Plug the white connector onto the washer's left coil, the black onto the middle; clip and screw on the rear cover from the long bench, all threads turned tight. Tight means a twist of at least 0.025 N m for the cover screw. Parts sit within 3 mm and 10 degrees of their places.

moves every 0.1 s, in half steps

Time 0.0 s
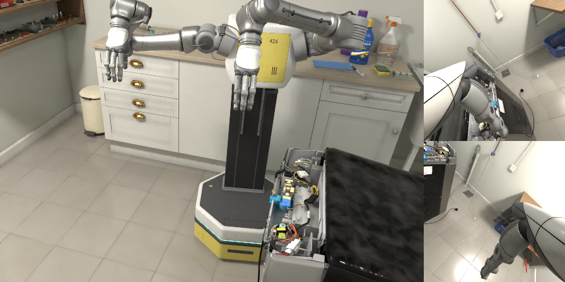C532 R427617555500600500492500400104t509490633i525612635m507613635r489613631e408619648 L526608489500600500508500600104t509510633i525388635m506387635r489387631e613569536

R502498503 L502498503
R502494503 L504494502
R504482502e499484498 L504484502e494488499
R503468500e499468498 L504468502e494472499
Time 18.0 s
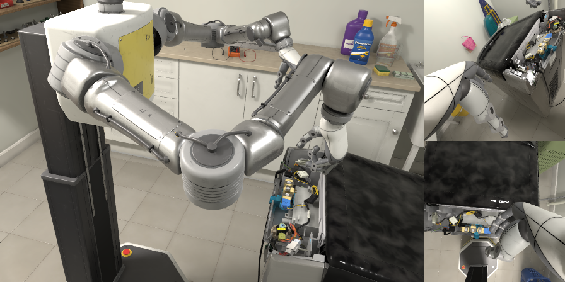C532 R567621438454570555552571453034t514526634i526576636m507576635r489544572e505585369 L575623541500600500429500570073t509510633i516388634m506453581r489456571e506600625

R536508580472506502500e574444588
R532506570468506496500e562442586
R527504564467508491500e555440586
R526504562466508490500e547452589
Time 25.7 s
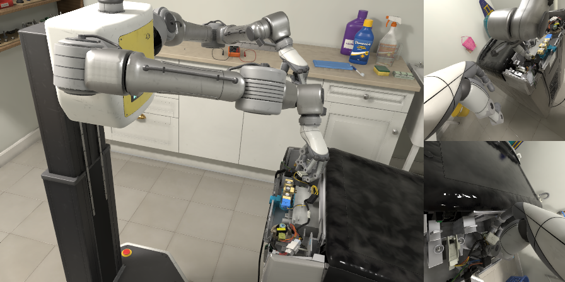C532 R580662473470595503545517412025t515529634i526570636m507570635r489544572e529577429 L575623540500600500429500570016t516472622i517427624m507453580r489456571e506600625

Ri499499499m500495500
Rt501506500m500495500
Rt501507500m501500500
Rt501507499i500501500
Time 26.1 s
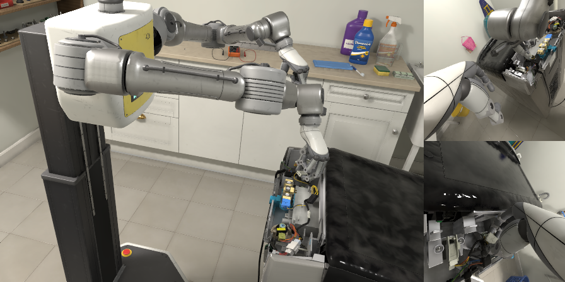C532 R579662473470595503545517412021t515531635i525570635m507567636r489544572e529577429 L575623540500600500429500570016t516472622i517427624m507453580r489456571e506600625

Rt501510497i500497499m500495498r500500499
Rt503526491i499488497m499486495r500500497
Rt505538483i498481494m498480491
Rt506542479i497479492m498479489r500500497
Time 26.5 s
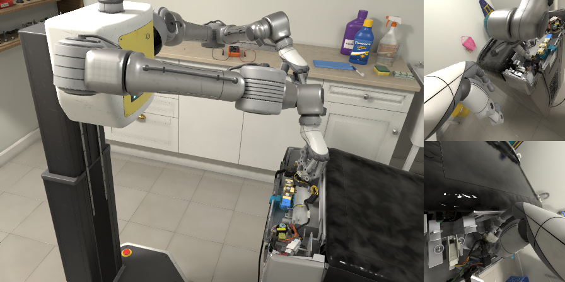C532 R580662473470595503545517412017t516534634i526568635m506566635r489544569e529577429 L575623540500600500429500570016t516472622i517427624m507453580r489456571e507600625

Rt505542479r500500497
Rt505541480i497481493r500500497
Rt505541480m502480490r500500497
Rt505541479i497480492r500501497
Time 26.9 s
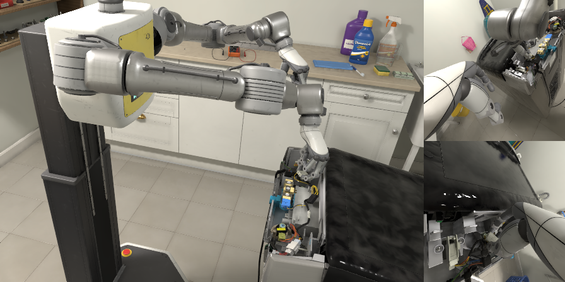C532 R579662473470595503545517412016t516535634i526568635m505566635r489544565e529577429 L575623540500600500429500570016t516472622i517427624m507453580r489456571e507600625

R499494498t505542479m502479490r500501497
R499484498t506542479r500501497
R496474498500496497500t506542479i497480492r500501497
R492472499499490496500t506543479m493478489
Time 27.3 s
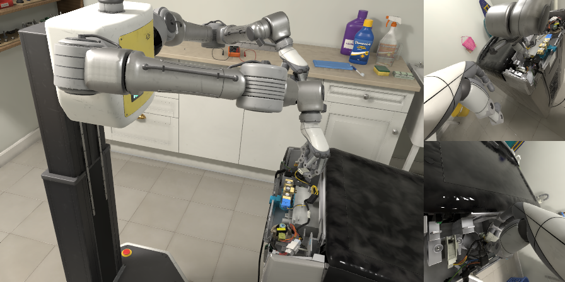C532 R580659473471596502547516413016t516535634i526567635m512566636r489545562e529575428 L575623540500600500429500570016t516472622i517427624m507453580r489456571e507600625

R487480499501482494500t506543479i496481493r500501498
R483490500503474490500t506543479m496477489r500501499e499480474
R481498501505468487500t506543479 Le502506499
R478500500505464487500t506542479i498478492
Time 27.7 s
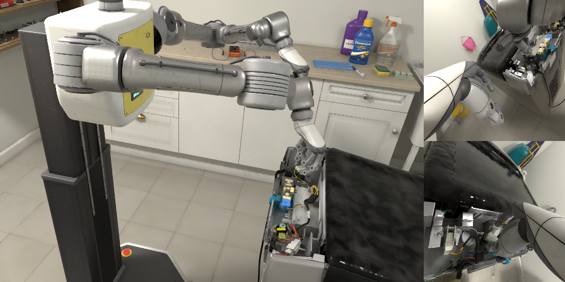C532 R577658473479598499565513425015t516535634i524569635m499564635r489546560e529571422 L575623540500600500429500570016t516472622i517427624m507453580r489456571e506599625

R478504500505464487500t506542479
R481500501505464487500t506542479e496486466
R477504499505466489500t506543479i497479492
R477500499504466488500t506543479
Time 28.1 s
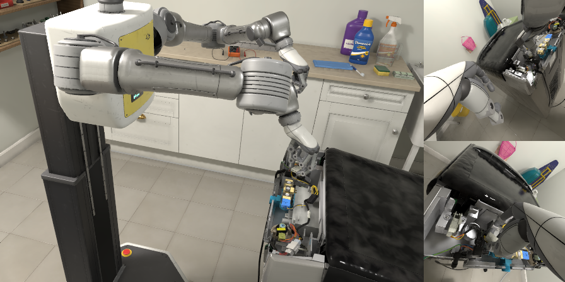C532 R573658474488599498583509444015t516535634i526568635m500565636r489546560e528569413 L575623540500600500429500570016t516472622i517427624m507453580r489456571e507600625

R478502500505464487500t506543479
R478504500505464487500t506543479
R480506499505468489500t506543479
R482508498503472490500t506543479
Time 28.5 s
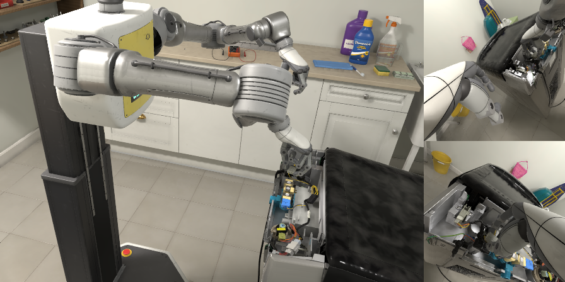C532 R570659474498600499594502467015t516535634i525568635m500565636r489546560e526569406 L575623540500600500429500570016t516472622i517427624m507453580r489456571e506600625

R487512499503482493500t506542479
R492516499503492498500t506542479
R496512498t506542479
R498506497t506543479
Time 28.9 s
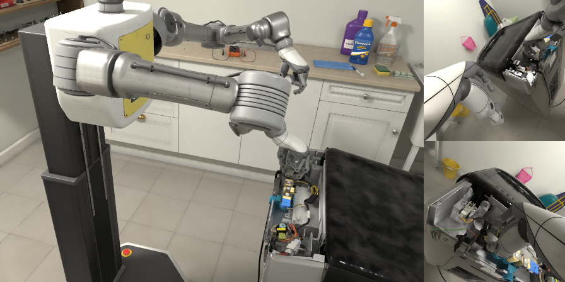C532 R569662474500600500596500473015t516535634i525568635m500565636r489546560e525572403 L575623540500600500429500570016t516472622i517427624m507453580r489456571e506600625

Rt506543479
Rt506543479
Rt506543479
Rt506543479
Rt506543479
Rt506543479e495536489
R499498498t506543479e484584474
